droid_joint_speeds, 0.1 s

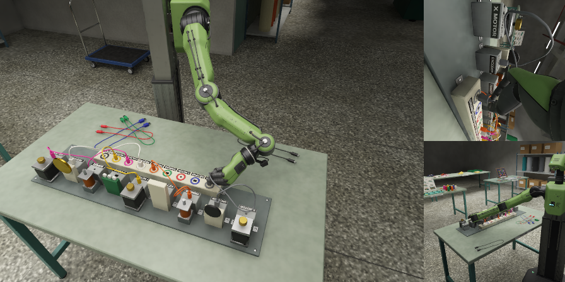R joints 12 59 45 -109 41, 149 -703 89, -84 26 -48, -28 -96 -3, 2, tips 15 34 125, 16 58 126, 6 44 74, -10 40 66. Torso joints 697. Base. Camera 173 -1316 796, -2 75 -66, 100 2 -1

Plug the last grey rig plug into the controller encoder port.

[-0.01, 0.00, 0.02, -0.02, 0.01, 1.00, 0.000, 0.015, -0.001, 0.001, -0.013, 0.000, 0.000, 0.000, 0.000, 0.000, 0.000, 0.000, 0.000, 0.000, 0.000, 0.00]
